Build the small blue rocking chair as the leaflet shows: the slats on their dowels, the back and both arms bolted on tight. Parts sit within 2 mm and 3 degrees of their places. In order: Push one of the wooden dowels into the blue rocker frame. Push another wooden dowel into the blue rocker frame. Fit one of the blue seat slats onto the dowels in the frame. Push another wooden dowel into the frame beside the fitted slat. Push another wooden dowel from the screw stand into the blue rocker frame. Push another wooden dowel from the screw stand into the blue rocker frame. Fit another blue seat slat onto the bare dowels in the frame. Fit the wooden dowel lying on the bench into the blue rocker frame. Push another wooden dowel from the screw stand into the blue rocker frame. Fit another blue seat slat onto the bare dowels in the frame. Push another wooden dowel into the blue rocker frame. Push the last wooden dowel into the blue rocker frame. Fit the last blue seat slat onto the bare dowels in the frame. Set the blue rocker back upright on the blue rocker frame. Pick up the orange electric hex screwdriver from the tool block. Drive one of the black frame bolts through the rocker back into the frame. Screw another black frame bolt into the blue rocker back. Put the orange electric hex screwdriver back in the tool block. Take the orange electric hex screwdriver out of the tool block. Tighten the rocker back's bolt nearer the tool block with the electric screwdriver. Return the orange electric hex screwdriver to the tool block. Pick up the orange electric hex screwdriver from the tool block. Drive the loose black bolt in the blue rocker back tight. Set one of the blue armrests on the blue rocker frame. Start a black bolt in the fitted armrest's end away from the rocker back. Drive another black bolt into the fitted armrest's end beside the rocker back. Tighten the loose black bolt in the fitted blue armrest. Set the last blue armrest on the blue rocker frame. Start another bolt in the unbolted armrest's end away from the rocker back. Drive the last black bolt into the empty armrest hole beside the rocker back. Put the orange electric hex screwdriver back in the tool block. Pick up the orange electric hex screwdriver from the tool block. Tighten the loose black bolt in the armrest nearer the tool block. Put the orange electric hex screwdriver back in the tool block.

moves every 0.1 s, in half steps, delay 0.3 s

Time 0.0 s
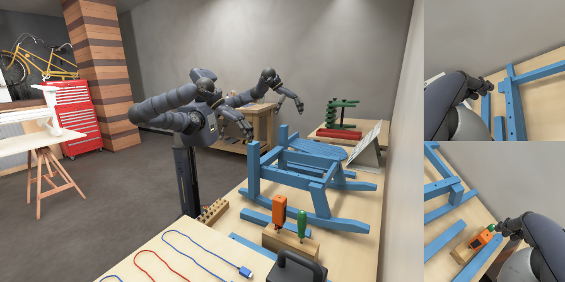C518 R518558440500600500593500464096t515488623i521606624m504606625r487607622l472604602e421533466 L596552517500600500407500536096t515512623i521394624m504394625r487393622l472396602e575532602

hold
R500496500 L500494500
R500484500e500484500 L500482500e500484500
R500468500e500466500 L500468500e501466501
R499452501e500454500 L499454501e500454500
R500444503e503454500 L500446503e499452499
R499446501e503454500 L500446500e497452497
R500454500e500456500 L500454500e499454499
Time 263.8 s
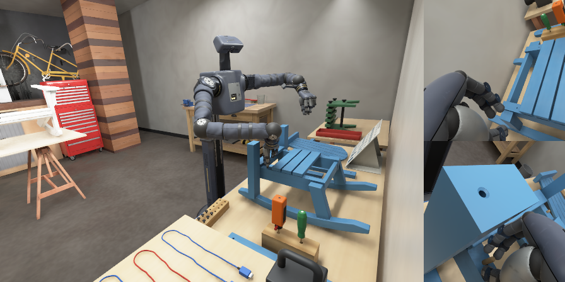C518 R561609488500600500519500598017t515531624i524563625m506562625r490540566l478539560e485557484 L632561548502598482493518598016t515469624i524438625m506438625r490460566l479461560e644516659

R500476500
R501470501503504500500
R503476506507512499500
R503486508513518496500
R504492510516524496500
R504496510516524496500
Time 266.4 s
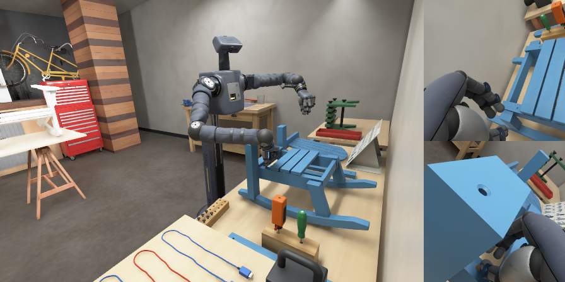C518 R562610491507599514543484589012t521536623i524563625m506563625r490540566l478539560e479561487 L632560548502598482493518598016t515469624i524438625m506438625r490460566l479461560e644516659

R524460479t501504499 L497498500
R517472486t503506498 L497498500500502500500
hold
R503498497
hold
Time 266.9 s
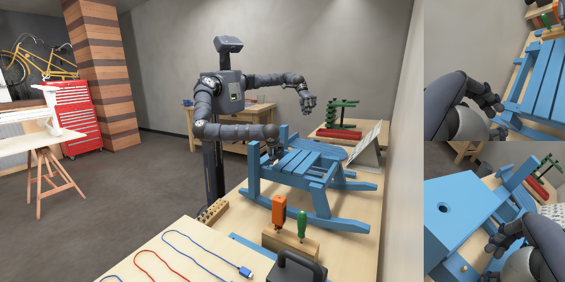C518 R568602487508598516543483589021t513527626i524563625m506563625r490540566l478539560e485558484 L632560548502598482493518598016t515469624i524438625m506438625r490460566l479461560e644515659

hold
L497524514501506499500t500509500i500491500m500490500
R501500501 L494548528503512500500t500517500i500482500m500482500
L492572540503518500500t500522500i500478500m500478500
L490584547504524499500
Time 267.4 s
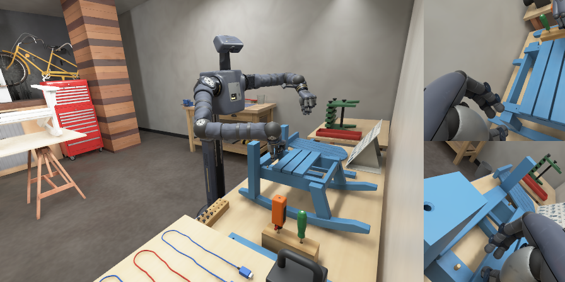C518 R569601487508598516543483589017t515531624i524563625m506563625r490540566l478539560e485558484 L632561547502598482494518598017t515469624i524438625m506438625r490460566l479461560e644516659

L489592551504526499500
L487592550504526499500e490516527
L487592550504526499500
L487592550504526499500
L486594551506526497500
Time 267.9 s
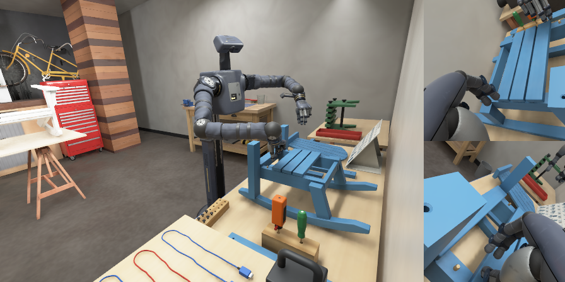C518 R569601487508598516543483589017t515531624i524563625m506563625r490540566l478539560e486558484 L630581559499599486513514598062t515492624i524415625m506415625r490460566l479461560e642522667

L487594550506526497500
L490596544504526499500
L492600537504526499500
L493602524506528497500
L496602516506528497500e503544463
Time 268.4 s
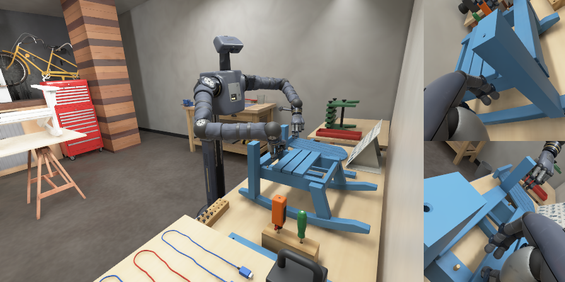C518 R569601487508598516543483589017t515531624i524563625m506563625r490540566l478539560e486558484 L626606572498600490536510593063t515492624i524414625m506414625r490460566l479461560e640529670

L499602507504526499500
L500596503504524499500
L500578500503520497500
L499556499501514499500
L500530500501508499500
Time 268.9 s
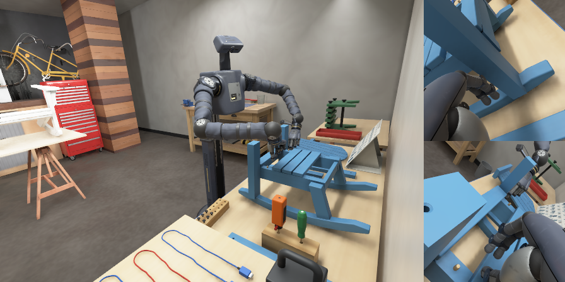C518 R569601487508598516543483589017t515531624i524563625m506563625r490540566l478539560e486558484 L625633577497600495557505582063t515492624i524414625m506414625r490460566l479461560e639543661

hold
hold
hold
L516512487
L532528473
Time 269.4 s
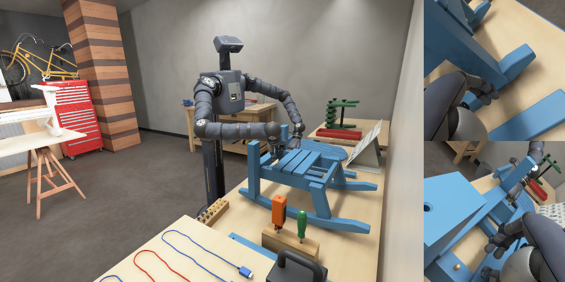C518 R569601487508598516543483589017t515531624i524563625m506563625r490540566l478539560e486558484 L625644577498600497565503576063t515492624i524414625m506414625r490460566l479461560e638548657

L542540463e496532448
L544544462
L531544472
L514544486
L506542497
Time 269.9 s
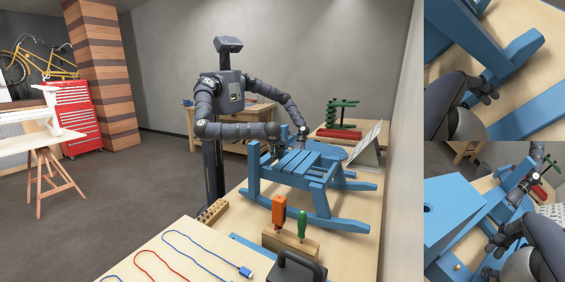C518 R569601487508598516543483589017t515531624i524563625m506563625r490540566l478539560e486558484 L633651571498600497565504576063t515492624i524414625m506414625r490460566l479461560e637554647

L503536500
L500522500
hold
hold
L501500501
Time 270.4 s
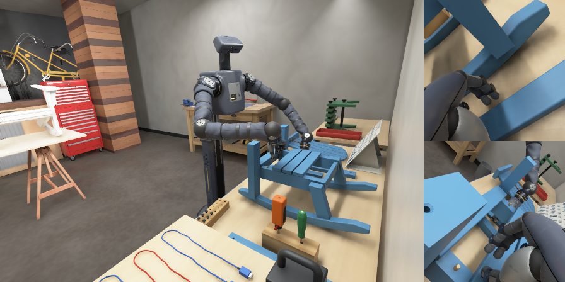C518 R569601487508598516543483589017t515531624i524563625m506563625r490540566l478539560e486558484 L635661569498600497565504576063t515492624i524414625m506414625r490460566l479461560e633562641

hold
Lt500494500i500504500m500504500
Lt500493500i500505500m500505500
Li500505500m500505500
Lt500495500i500505500m500505500
Lt500496500i500505500m500505500
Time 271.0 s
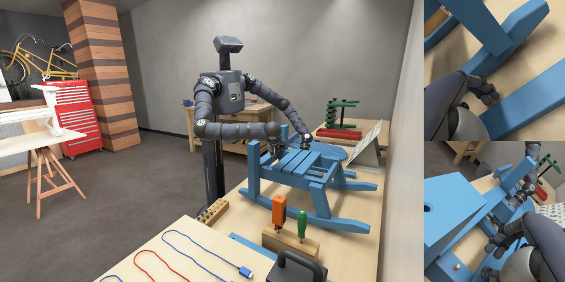C518 R569601487508598516543483589017t515531624i524563625m506563625r490540566l478539560e486558484 L635661569498600497564503576059t515490624i524416625m506416625r490460566l479461560e633562641

Lt500496500i500505500m500505500
Lt500497500i500505500m500505500
Lt500497500i500505500m500505500
Li500502500m500502500
Lt500488498i499504499m500504498r500500497l500500498
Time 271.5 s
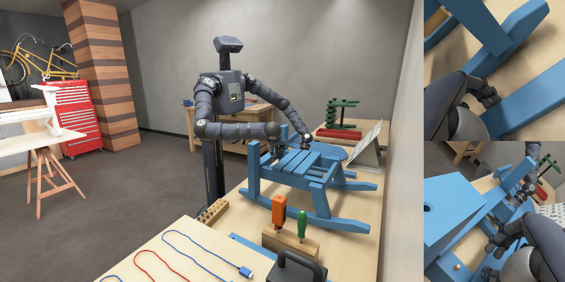C518 R569601487508598516543483589017t515531624i524563625m506563625r490540566l478539560e486558484 L635661569498600497564503576045t515483624i524424625m506423625r490460566l479461560e633562641

Lt501480496i499508498m500508497l501500497
Lt501478495i499509498m500509497r500500497
Lt502478495i499511498m500511497r500500497l501499497
Lr500500497
Lr500500497l500500498
Lr500500497l500500498
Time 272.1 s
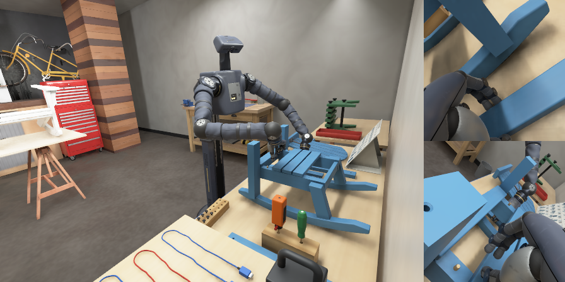C518 R569601487508598516543483589017t515531624i524563625m506563625r490540566l478539560e486558484 L635661569498600497564503576041t515481624i524425625m506425625r490460563l479461557e633562641

hold
L500496500r500499497l500499498
L500480500
L500460500
L500438500r499499498l500499498e525456523
L500420500e528444528
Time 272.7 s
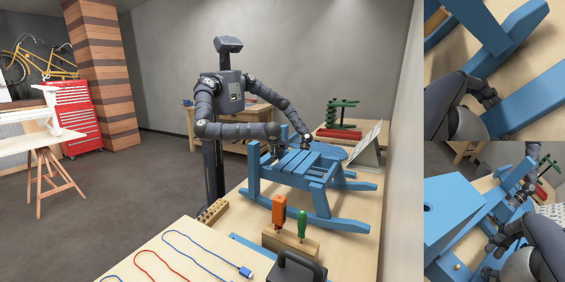C518 R569601487508598516543483589017t515531624i524563625m506563625r490540566l478539560e486558484 L635660569498600497565503576041t515481624i524425625m506425625r491459558l479460553e633561642

L500404500e527438532
L499394501r500498499e524436535
L499390501e521434535
L500388500e517438531
L499388499e511442531
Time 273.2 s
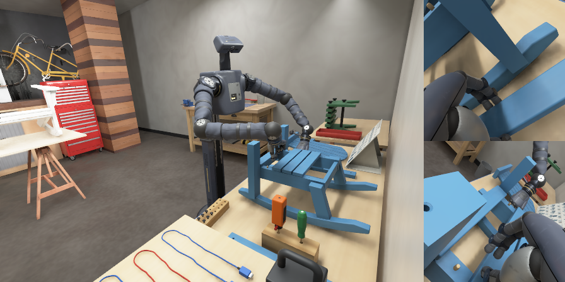C518 R569601487508598516543483589017t515531624i524563625m506563625r490540566l478539560e486558484 L635641569498600497564503576041t515481624i524426625m506425625r490458556l478459551e640547650

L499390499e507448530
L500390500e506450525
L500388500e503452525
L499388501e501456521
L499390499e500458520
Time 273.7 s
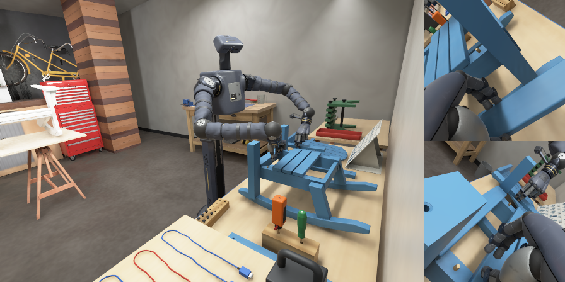C518 R569601487508598516543483589017t515531624i524563625m506563625r490540566l478539560e486558484 L635611569498600497564503576041t515481624i524426625m506425625r490457556l478459551e643531659

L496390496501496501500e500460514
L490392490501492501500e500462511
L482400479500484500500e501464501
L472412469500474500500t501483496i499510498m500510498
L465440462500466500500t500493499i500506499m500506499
